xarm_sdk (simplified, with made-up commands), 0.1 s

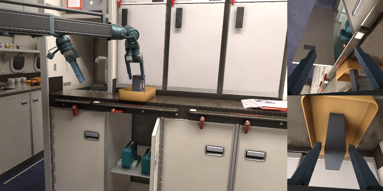R 904 -84 535, 37 35 -86, -68 73 0, 57. L 627 -54 525, 39 -16 -91, 36 93 0, 80. Camera 330 -1076 628, 52 84 -16, 85 -53 4
right.set_servo_cartesian([903.7, -83.9, 534.9, 179.7, 30.4, -137.1])
right.set_gripper_position(603)
left.set_servo_cartesian([626.6, -54.0, 525.0, -179.8, 25.0, 158.7])
left.set_gripper_position(850)

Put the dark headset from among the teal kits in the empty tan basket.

right.set_servo_cartesian([903.9, -84.3, 535.0, 179.7, 30.3, -137.2])
right.set_gripper_position(655)
left.set_servo_cartesian([626.8, -54.0, 524.8, -179.8, 24.9, 158.7])
